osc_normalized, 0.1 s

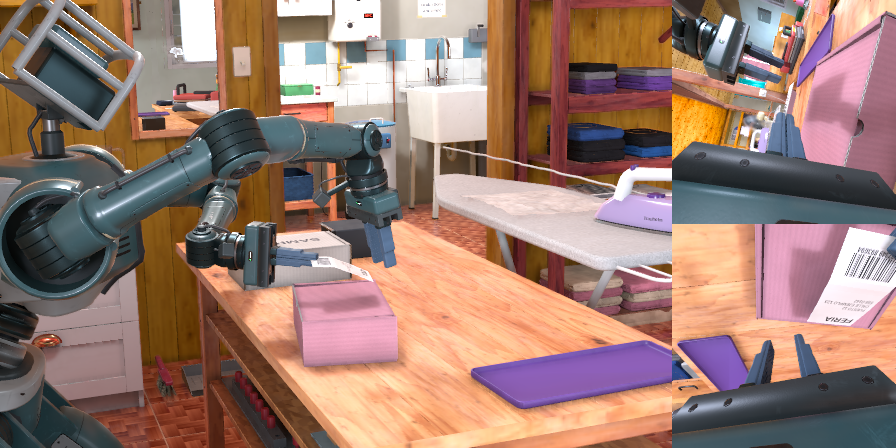R 574 -83 173, 19 6 -98, -30 95 0, 30. L 460 15 153, 92 -39 -7, -7 0 -100, 0. Base. Camera 243 -1706 577, 15 97 -20, 99 -16 -3

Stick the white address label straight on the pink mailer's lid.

[0.000, 0.000, 0.000, 0.000, 0.000, 0.000, 0.46, 0.000, 0.000, 0.000, 0.000, 0.000, 0.000, 1.00, 0.000, 0.000, 0.000]
